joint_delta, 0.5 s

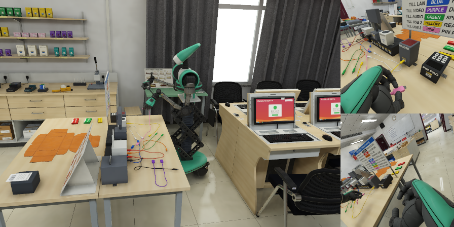R joints -8 39 26 107 107 -76 10, 400 -289 216, -13 90 -41, 99 14 0, 11, tips 17 28 107, 17 65 108, 6 43 74, -10 40 66, -21 39 59. L joints 4 9 -24 127 -29 -94 92, 458 160 124, 46 -23 -86, -43 -90 1, 2, tips 19 -34 107, 18 -58 109, 7 -45 62, -10 -43 56, -22 -42 51. Torso joints 300. Base. Camera 592 2449 934, -16 -92 -35, -99 16 3

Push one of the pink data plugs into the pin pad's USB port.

R499500499505497503504501t500500500i500500500m500500500r500500500l500500500 L498502504502504502499498t503474480i507527476m500500500r500500500l500500500 B500458500
